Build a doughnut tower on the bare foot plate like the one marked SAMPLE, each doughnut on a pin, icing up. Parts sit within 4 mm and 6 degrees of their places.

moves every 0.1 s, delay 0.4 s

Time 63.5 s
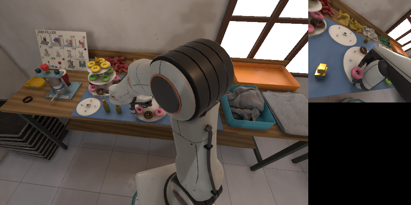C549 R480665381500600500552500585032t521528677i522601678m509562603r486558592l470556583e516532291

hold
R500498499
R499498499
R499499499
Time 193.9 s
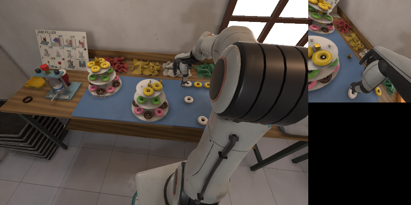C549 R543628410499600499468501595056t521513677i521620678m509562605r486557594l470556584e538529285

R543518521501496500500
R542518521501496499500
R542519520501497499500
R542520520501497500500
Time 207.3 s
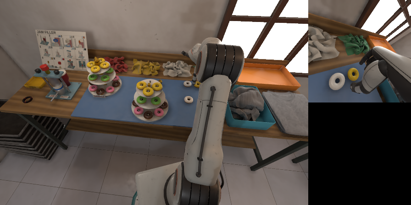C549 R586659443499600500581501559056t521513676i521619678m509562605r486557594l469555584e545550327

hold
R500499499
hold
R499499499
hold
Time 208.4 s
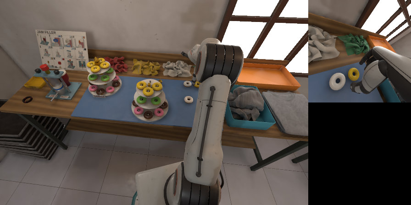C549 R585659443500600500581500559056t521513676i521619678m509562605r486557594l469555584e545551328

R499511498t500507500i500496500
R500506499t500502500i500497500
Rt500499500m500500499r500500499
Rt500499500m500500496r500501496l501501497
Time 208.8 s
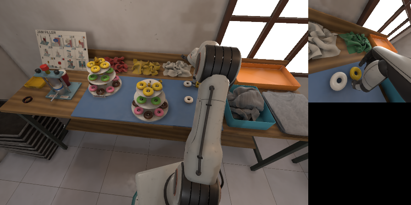C549 R586666443500600500581500559036t521526676i521606678m509562605r486557594l469555584e546553330

Rt500503500i500496500m500499495r500500496l501501496
R499498499m500500495r500500496
R499492499i500496500m500500496r500501497l500501497
R498484498t500504499r499501497
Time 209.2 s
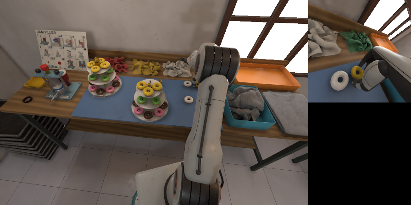C549 R586668443500600500581500559034t521527677i521603678m509562604r486557592l470556583e546554331

R492473496500501500500i500496499
R484467492500504500500t501505499i501496499m500500499
R472466487500507500500r500501499
R463470483499509500500
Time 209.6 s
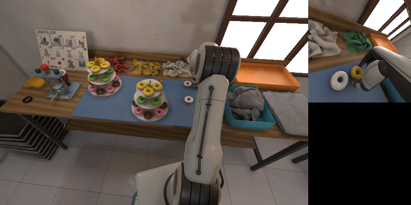C549 R585666443500600500581500559033t521528677i521602678m509562598r486558588l470557579e546553330

R458472482499510500500
R457474481499511500500
R457474481498512500500
R458476481498513500500
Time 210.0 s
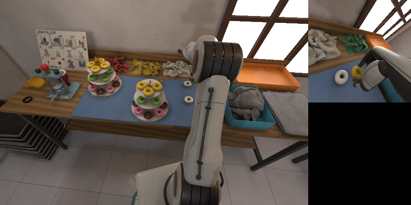C549 R577653439500600501585500553031t522529676i522601678m509562597r486558586l469557578e542547324

R457476481498513500500
R457477481498513500500
R456477481499513501500
R456477480499514501500
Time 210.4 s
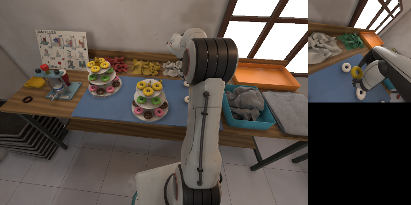C549 R556640430500600501594499534031t522530676i522601678m509562597r486559586l469557578e532541316

R456477480498514500500
R456479481498512500500
R456480481498512501500
R457480480499511501500
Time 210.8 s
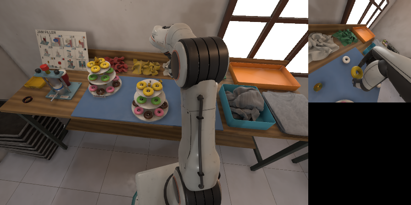C549 R537630422500600502599499514030t522530676i522601678m509562597r486559586l469557578e525540314

R458482481499510501500
R462485483498508500500
R467489485498507500500
R472492487499505501500
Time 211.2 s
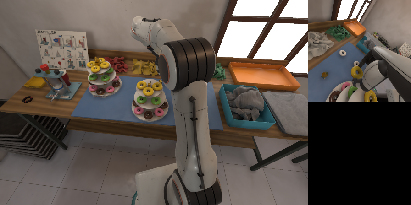C549 R520622415501600501600500498030t522530676i522601678m509562597r486559586l469557578e520541313

R479495490
R486498492
R492501496
R497502498
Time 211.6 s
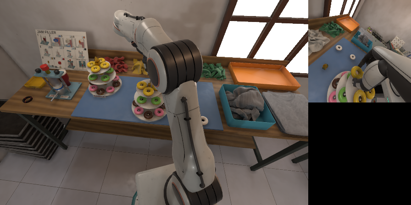C549 R503616407501600501599499486030t522530676i522601677m509562597r486559586l469557578e513543314

hold
hold
R501499499
hold
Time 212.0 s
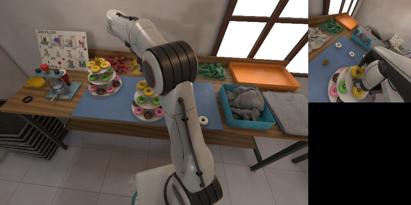C549 R499616405500600500599500485029t522530676i522601677m509562597r486559586l469557578e512543314

hold
Rt500502500i500497500
hold
R502499499
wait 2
Rt500501500i500498500m500500501r500500501l501499501
Ri500499500m500500502r500499502
R501502498m500500503r500499503l501499502
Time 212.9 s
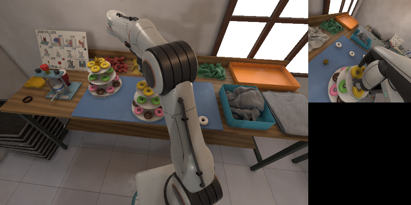C549 R498616405500600500599500485030t522530676i522600678m509562597r486559586l469557578e512543314

R501508497t500501500m500500503l500500502
R501511497i500499500m500500503r500500502l500500502
R501512498r500500502
R501511498m500500502l501500501
R501511498i500499500
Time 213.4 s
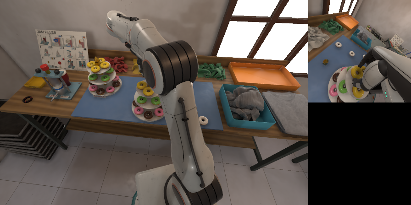C549 R499618405500600500599500485030t522530676i522600678m509561600r486558589l470556581e512543313

R501508499r500500501
R501505500l500500501
R501502499
hold
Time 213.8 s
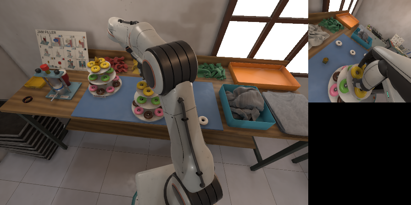C549 R499624404500600500599500485030t522529676i522601678m509561602r486558591l470556582e512543314

Rm499501501
hold
hold
Rt500501500i500499500
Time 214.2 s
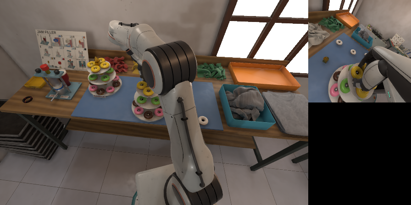C549 R499625404500600500599500485030t522529676i521601678m509561603r486558592l470556583e512543314

Rt500501500i499500500m501500500
Rt500499500i500501500
Rt500498500i500502500
Rt500497500i500502500
Rt500497500i500503500
Rt500492500i500509500m499500501r500500501l500500501
Rt500490500i500511500
Rt500493500m500500502r500500502
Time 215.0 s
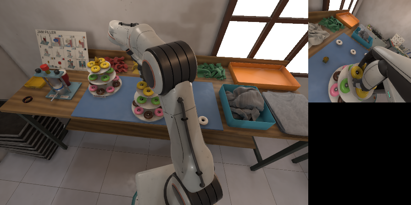C549 R499625404500600500599500485032t522528677i522603678m510562603r486558592l470556583e512543314

hold
Rm500500501l501499501
hold
R501495499
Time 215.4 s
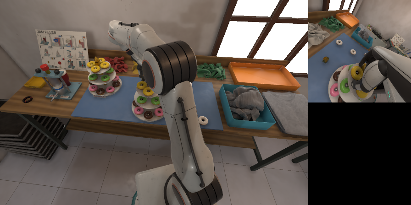C549 R499625404500600500599500485047t521519677i521613678m509562604r486558593l469556584e512543314

R501488499
R503484505
R507486515500499500500
R512497526500496500500
R517511536500494500500
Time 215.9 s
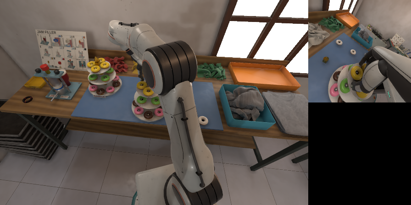C549 R499624404500600500599500485050t521517677i521615678m509562605r486557594l470555585e512543313

R518523539500493500500
R518528540501492500500
R518529539502491501500
R517529537502491501500
